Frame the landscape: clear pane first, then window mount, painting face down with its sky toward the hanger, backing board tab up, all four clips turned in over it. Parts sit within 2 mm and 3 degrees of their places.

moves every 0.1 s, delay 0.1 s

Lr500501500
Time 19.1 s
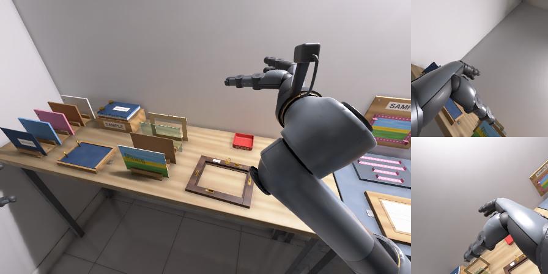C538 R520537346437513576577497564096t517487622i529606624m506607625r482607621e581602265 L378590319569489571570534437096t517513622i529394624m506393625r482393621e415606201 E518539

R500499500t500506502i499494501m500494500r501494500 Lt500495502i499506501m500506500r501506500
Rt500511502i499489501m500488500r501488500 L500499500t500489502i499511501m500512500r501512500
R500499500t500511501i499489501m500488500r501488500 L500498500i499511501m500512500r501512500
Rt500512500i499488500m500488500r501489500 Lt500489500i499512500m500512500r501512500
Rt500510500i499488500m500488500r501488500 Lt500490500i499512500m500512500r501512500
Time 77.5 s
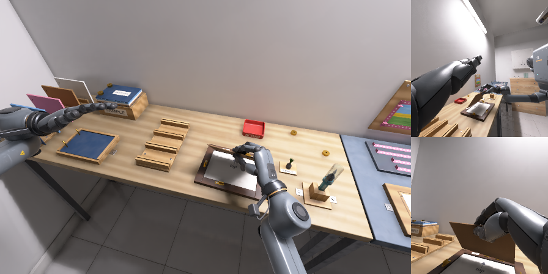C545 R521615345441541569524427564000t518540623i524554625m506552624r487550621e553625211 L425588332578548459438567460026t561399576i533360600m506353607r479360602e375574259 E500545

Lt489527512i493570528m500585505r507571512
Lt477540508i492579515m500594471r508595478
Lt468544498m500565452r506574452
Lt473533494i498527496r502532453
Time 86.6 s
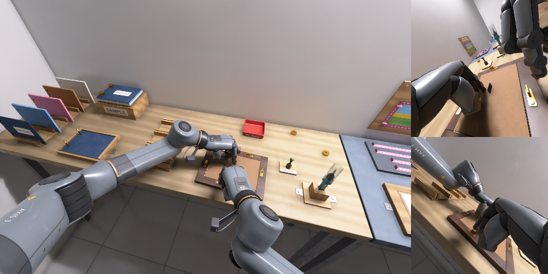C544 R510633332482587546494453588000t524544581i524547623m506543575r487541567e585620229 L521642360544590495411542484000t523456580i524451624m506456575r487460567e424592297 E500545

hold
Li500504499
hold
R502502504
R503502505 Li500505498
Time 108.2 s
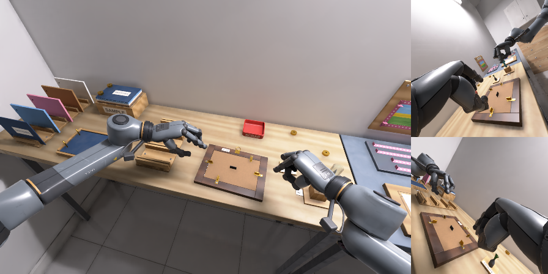C545 R549615331461578550470438573000t524544581i523547624m506543575r487541567e615584211 L486616351563578499423562483069t518497625i528406627m506418623r486432619e392590276 E500545

Lt499515498i501488497m500476501
Lt500506499m500489499r499485498
Lr499491498
Rt499501502i500504501
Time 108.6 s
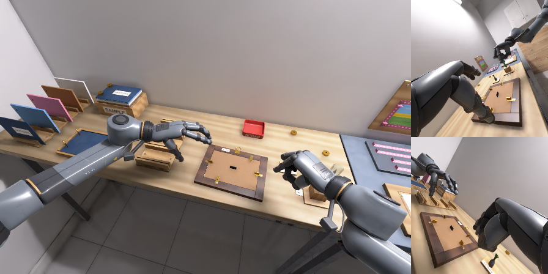C545 R549615331461578550470438573000t524544581i523547624m506543575r487541567e615584211 L487616351563578499423562483096t517512622i529394623m506393625r482396622e393590276 E500545

Rt498498519i502519505m500502513r500499505
Rt496479538i504540504m500516535r500503528
Rt494456540i505551500m500545546r498532551
Rt495447523i504538497m500554535r496559548
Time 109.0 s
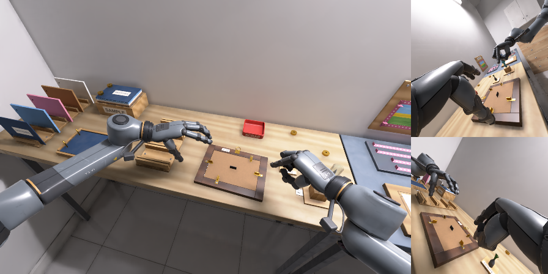C545 R549615331461578550470438573025t520528616i527581629m506557609r487543595e615584211 L486616351563578499423562483096t517513622i529394623m506393625r482393621e393590276 E500545

Rt497463507i502523496m500544516r495558527
Rt499481498i501512496m500526502r497536505
Rt500492498m500513499r498518498
Rt500496499r499509498
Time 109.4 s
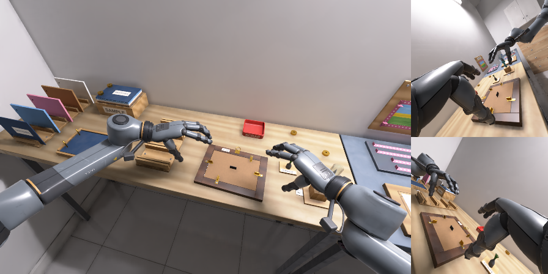C545 R549615331461578550470438573096t517490622i529604624m506604625r483602622e615584211 L486616351563578499423562483096t517513622i529394623m506393625r482393621e392590276 E500545

Rm500503500
Ri500501500
hold
hold
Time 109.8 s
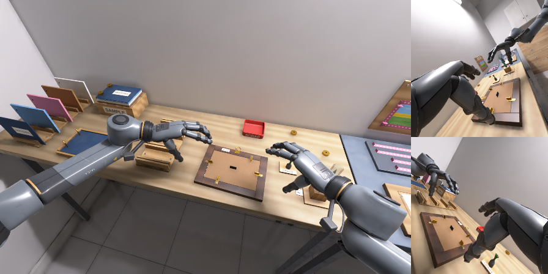C545 R549615331461578550470438573096t517487622i529607623m506607625r482607621e615584211 L486616351563578499423562483096t517513622i529394623m506393625r482393621e392590276 E500545

hold
hold
hold
hold
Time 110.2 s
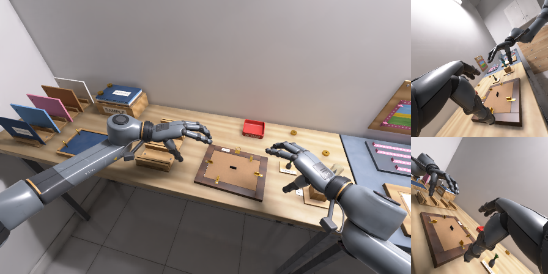C545 R549615331461578550470438573096t517487622i529606623m506607625r482607621e615584211 L486616351563578499423562483096t517513622i529394623m506393625r482393621e392590276 E500545

hold
hold
hold
hold
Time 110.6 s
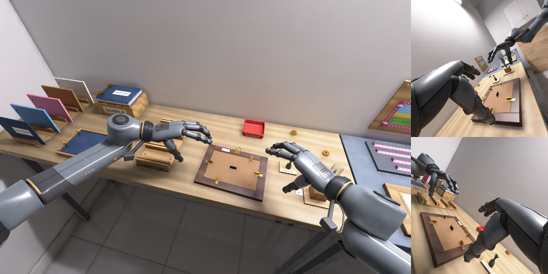C545 R549615331461578550470438573096t517487622i529606623m506607625r482607621e615584211 L486616351563578499423562483096t517513622i529394623m506393625r482393621e393590276 E500545

done
